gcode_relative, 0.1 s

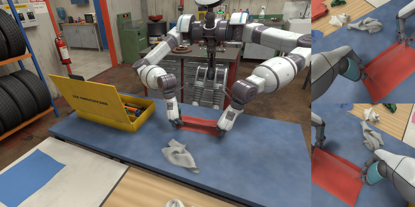R 760 4 32, -44 16 -88, 90 16 -42, 0, tips 21 49 153, 31 64 155, 6 61 155. L 747 227 32, -43 -16 -89, -90 14 41, 0, tips 19 -48 154, 30 -63 155, 6 -60 155. Base. Camera 1564 294 668, -76 -41 -51, -44 89 -7

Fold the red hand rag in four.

T1 G91 G1 X0.4 Y-0.1 Z0.1 A0.0 B0.0 C0.0 S0.1
T1 M100 (thumb) -0.3 -3.8 1.5
T1 M100 (index) 0.1 3.8 1.8
T1 M100 (middle) -0.3 2.3 0.2
T2 G91 G1 X0.4 Y-0.1 Z0.5
T2 M100 (thumb) 0.3 4.0 1.0
T2 M100 (index) 0.1 -3.3 1.0
T2 M100 (middle) -0.6 -3.0 0.8
